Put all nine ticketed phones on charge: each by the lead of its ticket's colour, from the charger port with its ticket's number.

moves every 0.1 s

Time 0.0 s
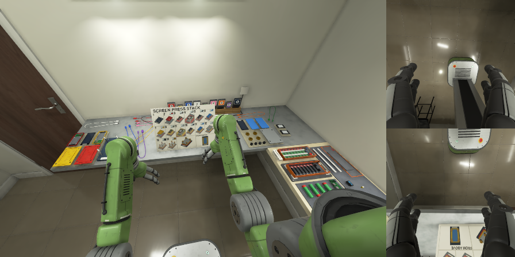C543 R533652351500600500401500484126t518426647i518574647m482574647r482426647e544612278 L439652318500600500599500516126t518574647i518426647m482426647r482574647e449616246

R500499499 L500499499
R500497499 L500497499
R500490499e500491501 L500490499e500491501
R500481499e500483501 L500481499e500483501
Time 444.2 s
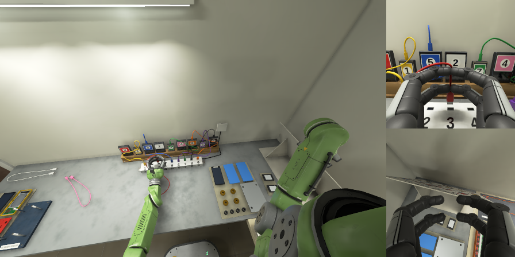C543 R634617334559577526541500409020t519482631i518518630m482518630r482482631e562618270 L442674367487492599599501513000t518506631i518495631m482493631r482508631e450643236

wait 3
L500499499
hold
L500501499
L500503498
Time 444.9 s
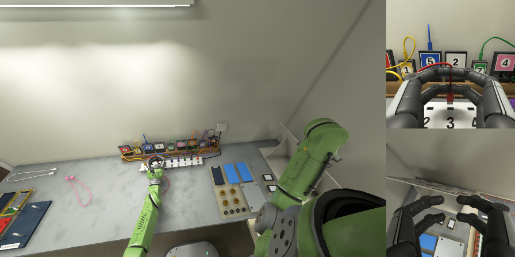C543 R634617334559577526541500409020t519482631i518518630m482518630r482482631e562618270 L442674367487492599599501513000t518506631i518495631m482493631r482508631e450643236

L500504498500500499500
L500504498
L500503498
L500504498
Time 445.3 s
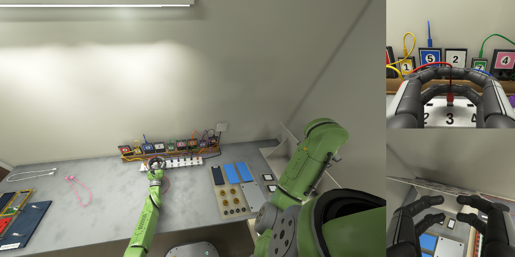C543 R634617334559577526541500409020t519482631i518518630m482518630r482482631e562618270 L443676366487493599599500513000t518506631i518495631m482493631r482508631e450644237

L500504499
L500504499
L500505497
L499505494i500534465r500466467
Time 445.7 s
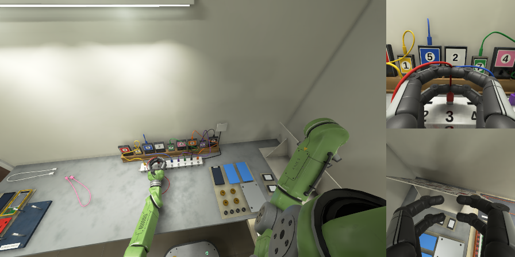C543 R634617334559577526541500409020t519482631i518518630m482518630r482482631e562618270 L443678366487492599599500513000t518506631i518495631m482493631r482508631e450644237

L499507494t500477479i500533467m500533468r500467468
L499509495t500476478i500534465m500534466r500466466
L499511496m500534465r500466465
L499512495
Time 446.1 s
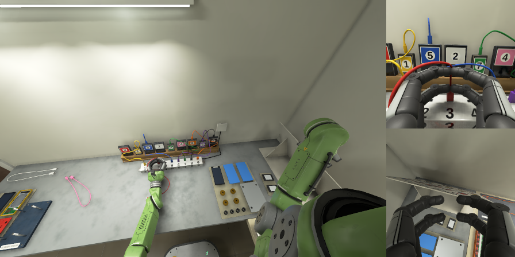C543 R634617334559577526541500409020t519482631i518518630m482518630r482482631e562618270 L443679366487491599599500513000t518506631i518495631m482493631r482508631e450645238

L499510496i500535464
hold
hold
L499510496
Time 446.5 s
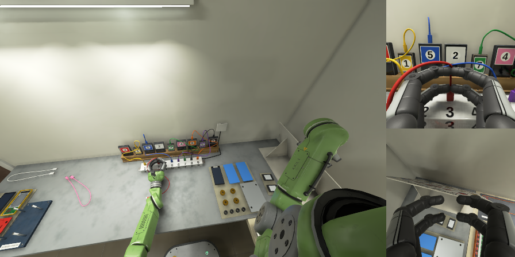C543 R634617334559577526541500409020t519482631i518518630m482518630r482482631e562618270 L442679366487490599599500513000t518506631i518495631m482493631r482508631e450645239

Re498497498 Le500493503
L499508496498500499500
R499499500 L499505496t500475477
L500503496
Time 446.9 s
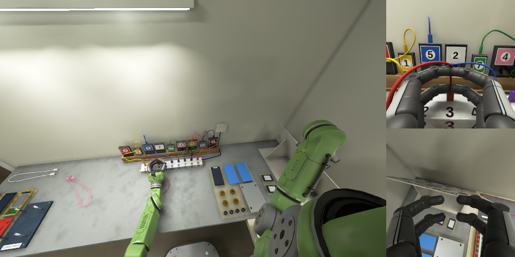C543 R634619334559577526541500409020t519482631i518518630m482518630r482482631e562619269 L443681366487491599599499513000t518506631i518495631m482493631r482508631e450645240

L500500497
L500499497
L500497497
hold
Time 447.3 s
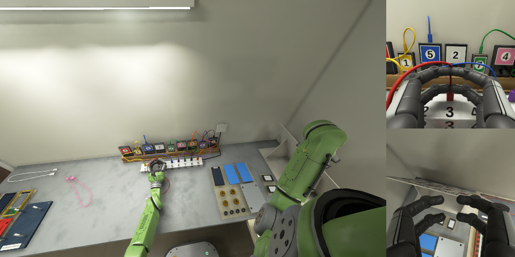C543 R634618333559577526541500409020t519482631i518518630m482518630r482482631e562619269 L443681365487492599599499513000t518506631i518495631m482493631r482508631e450644238

hold
L500498497
L500499497t500476478i500534465r500466466
Lt500483484i500527475m500527476r500473476
Lt500497495i500507492m500508492r500492492
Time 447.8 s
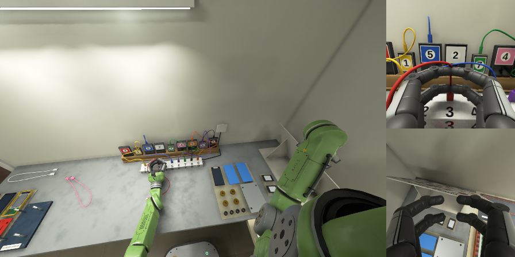C543 R634618333559577526541500409020t519482631i518518630m482518630r482482631e562619269 L443681365487492599599500513000t518507631i518495631m482493631r482507631e450644238

Lt500509499i500491499m500492499r500507499
Lt500510500i500488500m500490500r500510500
Lt500511501i500487501m500489501r500511501
Lt500504501i500493501m500494501r500506501
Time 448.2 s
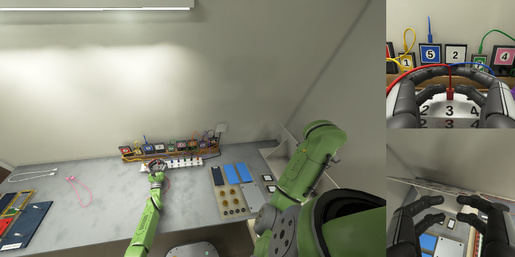C543 R634618334559577526541500409020t519482631i518518630m482518630r482482631e562619269 L443681365487492599599499513019t518518630i518483630m482483631r482517631e450644238

L499500499i500498500m500498500r500502500
L499500497r500499500
L501498489t500499500i500501500m500501500
L502496479500500499500
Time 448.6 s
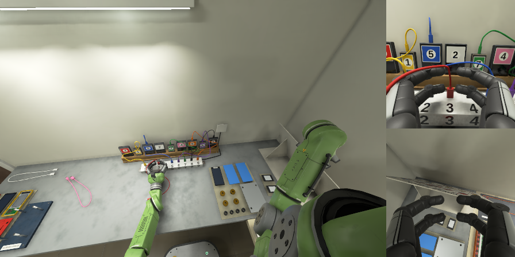C543 R634619334559577526541500409020t519482631i518518630m482518630r482482631e562619269 L443681362487493599599499513018t518517631i518483630m482483631r482517631e450644236

L503495472501500494500
L503494472502499487500
L503495479504497479500
L502496486505496473500
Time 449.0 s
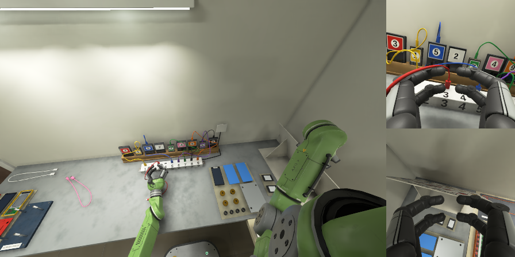C543 R634618334559577526541500409020t519482631i518518630m482518630r482482631e562619269 L444679353483493598596477515018t518517631i518483631m482483631r482517631e450643227

L501498490506496471500
L501499490507495470500
L501499490508494470500
L501498490508494470500
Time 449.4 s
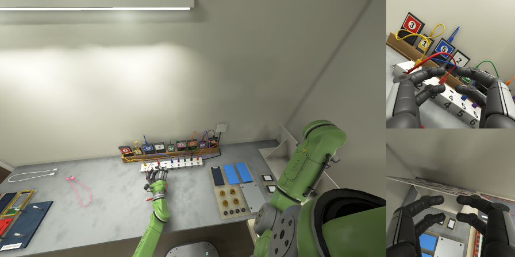C543 R634618334559577526541500409020t519482631i518518630m482518630r482482631e562619269 L445679350474493596580442517018t518517631i518483631m482483631r482517631e448643225

L501497490509494471500
L501498490509493471500
L501498490510492472500
L502498490510491472500
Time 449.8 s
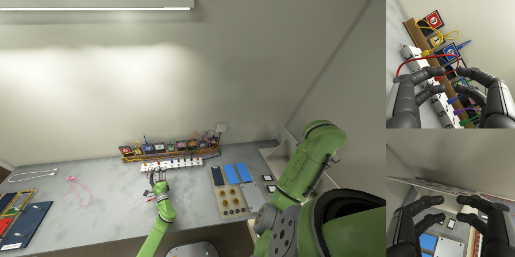C543 R634618334559577526541500409020t519482631i518518630m482518630r482482631e562619269 L445678345460494591543411513018t518517631i518483631m482483631r482516631e447644225

L502499490510490472500
L501498490510489472500
L501497490509489472500
L501497490509488473500
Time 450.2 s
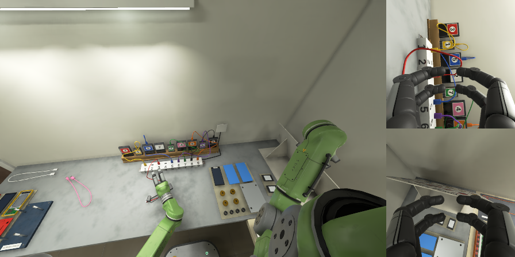C543 R634618334559577526541500409020t519482631i518518630m482518630r482482631e562619269 L445677341446501584503400503018t518517631i518483631m482483631r482516631e446644227

L501497490509487473500
L501497489508486473500
L501497489507486473500
L501497490506486475500
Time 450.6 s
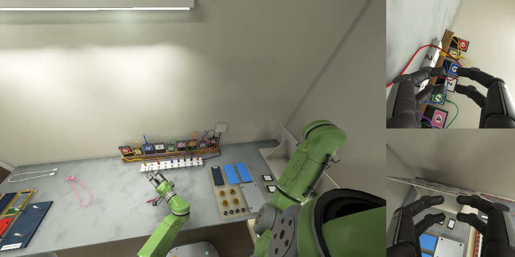C543 R634618334559577526541500409020t519482631i518518630m482518630r482482631e562619269 L446677337433515573467406489018t518517631i518483631m482483631r482516631e447644229

L500498493504491484500
L500499497502496494500
hold
hold
